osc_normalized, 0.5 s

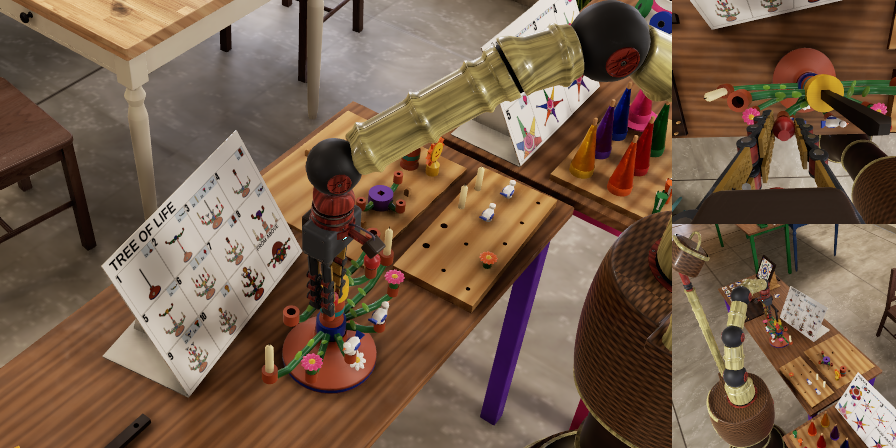R 419 557 247, 0 -1 -100, 15 -99 1, 26. Base. Camera -284 1311 1387, 49 -53 -69, -71 -71 4

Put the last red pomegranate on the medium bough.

[0.001, 0.001, -0.053, 0.000, 0.000, 0.000, 0.72, 0.000, 0.000, 0.000]
